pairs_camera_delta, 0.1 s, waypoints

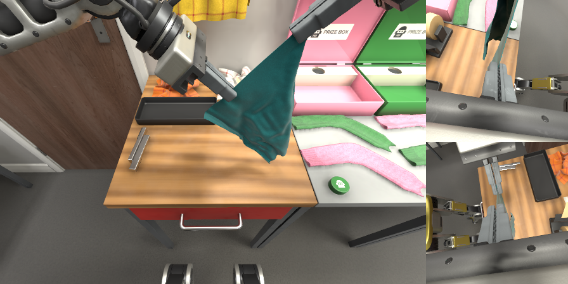R 117 -149 247, -70 44 56, 0 -79 62, 2. L 26 -87 326, 71 43 55, 0 79 -62, 2. Base. Head 0 52. Camera 1249, 0 -62 -79

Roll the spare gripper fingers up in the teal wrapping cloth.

R: position x=+1 y=+0 z=-1 rotation rx=-0.2 ry=+0.2 rz=+0.1 grip=-2 | L: position x=-12 y=+7 z=+9 rotation rx=+0.4 ry=+0.2 rz=+0.4 grip=+4 | base forward=+0 left=+0 turn_left=+0.0 | head pan=+0.0 tilt=+0.4
